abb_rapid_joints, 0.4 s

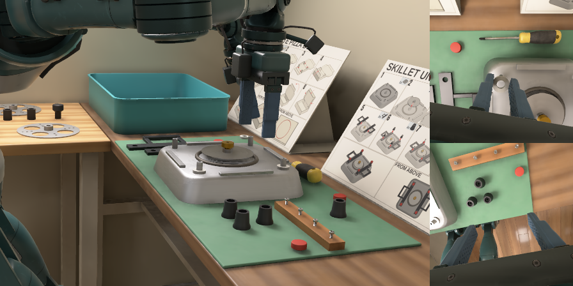R joints 103 68 -98 116 -84 91 -132, 399 -301 1005, 0 0 -100, 0 -100 0, 80. L joints 89 25 -96 83 -102 72 -134, 573 87 937, 28 -7 -96, -25 -97 0, 25. Torso joints 401. Base. Camera -54 -1245 1241, 36 90 -25, 93 -36 6
T_ROB_R: MoveAbsJ [102.7,68.0,-98.0,115.6,-83.7,91.5,-132.5], vmax, fine, tool0;
T_ROB_R: g_MoveTo 80.2;
T_ROB_L: MoveAbsJ [89.4,25.0,-96.4,82.7,-101.8,71.6,-133.9], vmax, fine, tool0;
T_ROB_L: g_MoveTo 24.8;
Set_torso [400.9];
Set_base [0.0,0.0,0.0];

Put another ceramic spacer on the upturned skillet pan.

T_ROB_L: MoveAbsJ [88.6,24.4,-96.7,82.6,-102.5,71.0,-133.1], vmax, fine, tool0;
T_ROB_L: g_MoveTo 0.0;
Set_base [-0.2,-0.2,0.0];
